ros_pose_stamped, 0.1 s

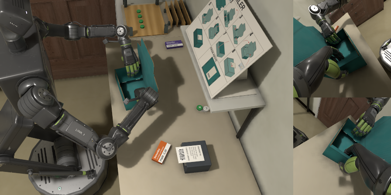R 470 -109 29, 0 0 -100, 3 100 0, 3, tips 15 40 122, 20 58 124, 4 59 124, -13 59 121, -27 59 109. L 476 102 53, 0 -14 -99, 0 99 -14, 42, tips 15 -19 125, 21 -75 125, 4 -77 126, -13 -75 121, -28 -77 109. Base. Camera 205 -891 1184, 22 56 -80, 94 -33 2
right_pose: {position: {x: 0.4700, y: -0.1092, z: 0.0293}, orientation: {x: -0.016, y: -1.000, z: 0.001, w: 0.002}}
right_gripper: {position: 0.0033}
right_thumb: {thumb_x: 0.0150, thumb_y: 0.0399, thumb_z: 0.1222}
right_index: {index_x: 0.0196, index_y: 0.0579, index_z: 0.1239}
right_middle: {middle_x: 0.0043, middle_y: 0.0585, middle_z: 0.1238}
right_ring: {ring_x: -0.0127, ring_y: 0.0592, ring_z: 0.1205}
right_little: {little_x: -0.0269, little_y: 0.0590, little_z: 0.1094}
left_pose: {position: {x: 0.4760, y: 0.1021, z: 0.0531}, orientation: {x: 0.001, y: -0.997, z: 0.071, w: 0.002}}
left_gripper: {position: 0.0422}
left_thumb: {thumb_x: 0.0149, thumb_y: -0.0186, thumb_z: 0.1247}
left_index: {index_x: 0.0212, index_y: -0.0748, index_z: 0.1253}
left_middle: {middle_x: 0.0044, middle_y: -0.0766, middle_z: 0.1256}
left_ring: {ring_x: -0.0125, ring_y: -0.0750, ring_z: 0.1215}
left_little: {little_x: -0.0276, little_y: -0.0766, little_z: 0.1092}
base: {forward: 0.0000, left: 0.0000, turn_left: 0.000}

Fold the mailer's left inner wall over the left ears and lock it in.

right_pose: {position: {x: 0.4697, y: -0.1099, z: 0.0228}, orientation: {x: -0.018, y: -1.000, z: 0.005, w: 0.004}}
right_gripper: {position: 0.0000}
right_thumb: {thumb_x: 0.0193, thumb_y: 0.0697, thumb_z: 0.1070}
right_index: {index_x: 0.0200, index_y: 0.0415, index_z: 0.1168}
right_middle: {middle_x: 0.0044, middle_y: 0.0507, middle_z: 0.1206}
right_ring: {ring_x: -0.0124, ring_y: 0.0567, ring_z: 0.1196}
right_little: {little_x: -0.0279, little_y: 0.0580, little_z: 0.1094}
left_pose: {position: {x: 0.4762, y: 0.1045, z: 0.0431}, orientation: {x: 0.002, y: -1.000, z: 0.020, w: 0.004}}
left_gripper: {position: 0.0395}
left_thumb: {thumb_x: 0.0148, thumb_y: -0.0204, thumb_z: 0.1237}
left_index: {index_x: 0.0212, index_y: -0.0741, index_z: 0.1250}
left_middle: {middle_x: 0.0034, middle_y: -0.0750, middle_z: 0.1256}
left_ring: {ring_x: -0.0125, ring_y: -0.0756, ring_z: 0.1214}
left_little: {little_x: -0.0275, little_y: -0.0765, little_z: 0.1092}
base: {forward: 0.0000, left: 0.0001, turn_left: 0.000}
